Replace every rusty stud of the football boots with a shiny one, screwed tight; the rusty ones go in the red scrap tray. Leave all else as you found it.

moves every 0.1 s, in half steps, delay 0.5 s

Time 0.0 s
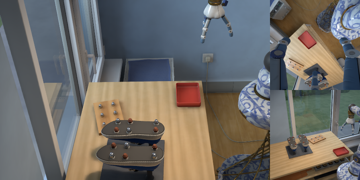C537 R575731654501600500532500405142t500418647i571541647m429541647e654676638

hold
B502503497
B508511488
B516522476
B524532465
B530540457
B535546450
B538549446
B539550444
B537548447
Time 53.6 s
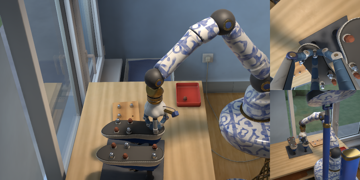C537 R504779550500600501403500476013t500485645i513506645m487507646e569678578

R500496500500620500500t500509496i489494494m511493494
R501496502500620500500t500503499i496498498m504498498
R500498500500620500500t500499500i501500500m500501500
R500498500500620500500t500499500i501501500m499501500
R500498500500606500500t500498500i501501500m499501500
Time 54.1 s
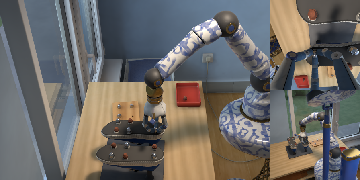C537 R504779550500600500436500577013t500485645i513506645m487507646e571678573

R500496500501522502500t500498499i502501499m498500499
R501496502501434502500t500496499i503502499m497501499
R501494502500390500500t500498500i503502500m497501499
R500494500502380499500t500498500
R500496500502380499500t500498501i502502501m498501501
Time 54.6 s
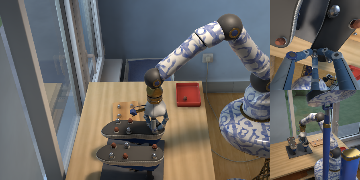C537 R504779550500600500530500595017t500483646i514507646m486509646e572678568

R500498500500380500500i502502501m498501501
R500500500500380500500t500498501
R500500500500380500500
R500500500500382500500
R501500502500382500500e489504529
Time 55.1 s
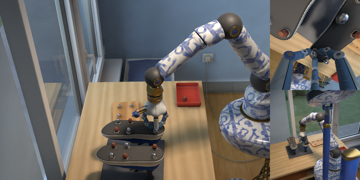C537 R504778550500600500484500599024t500480646i518509645m482510645e572677570

R501500502500382500500
R500502500500382500500
R500504500502382499500
R500506500502380499500t500503500i498499500m502499500
R500504500500380500500t500505500i496498500m504498500
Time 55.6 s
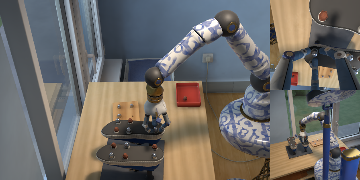C537 R504778550499600500402499519029t500477647i519511646m481511646e570678578

R500502500500388500500t500505500
R500500500500430500500t500505500i496498500m504498500
Rt500504500i496498500m504498500
Rt500501500i499500500m501499500
R500500500500500500500t500504498i495497497m505497497
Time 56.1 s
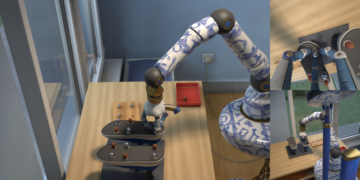C537 R504779550500600501430500428028t500478647i519511646m481511646e568679583

Rt500508496i491494495m509495495
Rt500507497i492495496m508496496
R500498500500510500500t500509496i489494495m510494495
R500498500500550500500t500514493i483490490m516490491
R500500500500592500500t500515492i481490488m517489489
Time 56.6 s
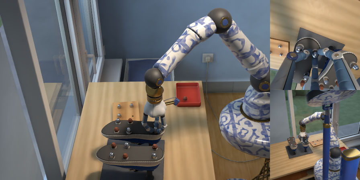C537 R504779550500600500477500403015t500485646i514508646m487508646e566680586

R502500499500614500500i480489487m518489488
R500498500500618500500t500517491i479488486m519489487
R500498500500618500500t500518490i478487485m522488485
R500498500500620500500t500520488i476486483m523487483e508496483
R500498500498620501500i475486482m524486483
R500498500498620501500t500521487m524486482
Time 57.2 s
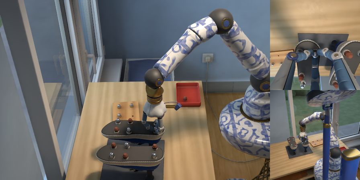C537 R504779550500600500436500423012t500486646i513507645m488507645e567680584

R500498500500618500500
R498498501500618500500
R498498501500620500500
R500498500500618500500
R498498501500618500500
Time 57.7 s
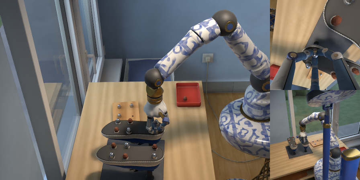C537 R504779550500600500406500533011t500486646i512507645m488507645e570678576

R498498501500614500500
R498498501501588502500
R498500501501562502500
R499500503500552500500
R499500503500550500500
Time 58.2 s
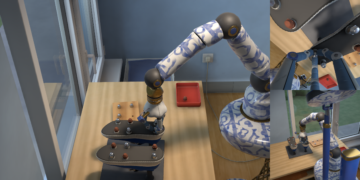C537 R504779550500600500486500599011t500487645i512507645m488506645e572678570

R499500503500548500500
R499500503500546500500
R499500503500548500500m522484483
R499500503500546500500
R497500504500528500500t500520488i472489481m520482483
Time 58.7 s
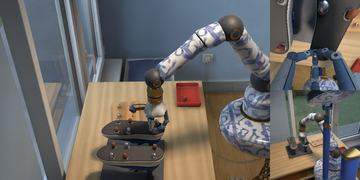C537 R504779550500600500548500588012t500487645i513506645m489508645e573678566

hold
Ri470491481m518480484
R498500501
Ri469492481m517478484
R499500503
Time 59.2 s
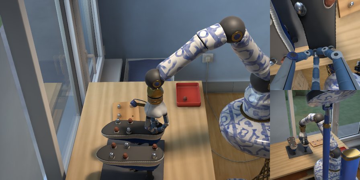C537 R504779550500600500576500565012t500487645i516504645m492510644e574678564

hold
Rt501520488i468493481m516477484
R499500503500494500500t500512494i482494491m510487492
R499500503500484500500t500501499i498499499m501499499
R499500503500482500500t500499500i501500500m500501500
R498500501500488500500t500499500i501501500m499501500
R498494501500500500500t500499500i501501500m499501500
R500480500499514498500t500498500i502501500m498501500
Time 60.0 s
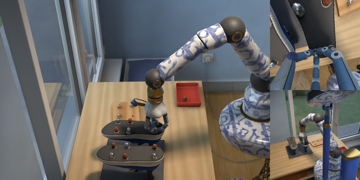C537 R504779550500600500577500564012t500487645i516504645m491510645e574678564

R499464489499506498500t500494500i503504500m494501500
R498452468500472500500t500494500i502504500m493500500
R497458442500442500500i501504501m494500501
R493478419500432500500i500503500m496500501
R492496411500430500500t500499501
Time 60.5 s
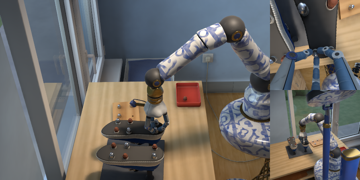C537 R504778550500600500572500569018t500484646i518505646m489512645e574678564

R493506424500430500500i500501500
R496506449500442500500
R497504475498466501500
R499502489498488501500
Ri500501500
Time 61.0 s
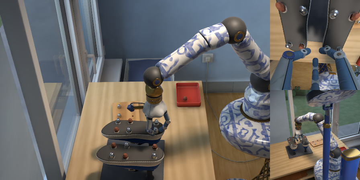C537 R502770536500600500542500591028t500478646i520510646m482512646e574678563

hold
R500500500
hold
hold
hold
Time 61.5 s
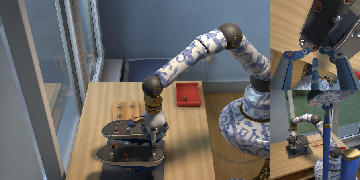C537 R502771526500600500508500600029t500477647i520511646m481512646e571682559

R500514500
R500528500
R498534501
R500530500t500503499i498499500m501498500
R500524500t500509499i493496500m506496500
R500514500t500505500i497498500m503498500
R500506500t500506497i492495496m508495496
Rt500501500i499499500m501499500
